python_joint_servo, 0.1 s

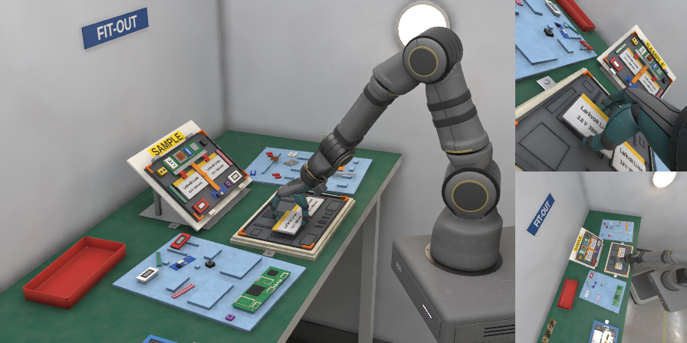R joints 28 14 -17 132 102 10 -109, 365 -256 37, 0 0 -100, 83 -55 0, 52, tips 12 6 104, 18 70 105, 3 71 105. Torso joints 495. Base. Camera 618 1064 764, -12 -90 -41, -99 15 -3
arm.servo_j([0.495, 0.239, -0.294, 2.312, 1.787, 0.175, -1.905])
arm.gripper.move(0.052)
arm.move_thumb(0.012, 0.006, 0.104)
arm.move_index(0.018, 0.070, 0.105)
arm.move_middle(0.003, 0.071, 0.105)
torso.move(0.495)
base.move(0.000, 0.000, 0.000)

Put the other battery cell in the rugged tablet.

arm.servo_j([0.486, 0.244, -0.296, 2.312, 1.815, 0.174, -1.926])
arm.gripper.move(0.037)
arm.move_thumb(0.012, 0.018, 0.103)
arm.move_index(0.017, 0.063, 0.104)
arm.move_middle(0.003, 0.067, 0.105)
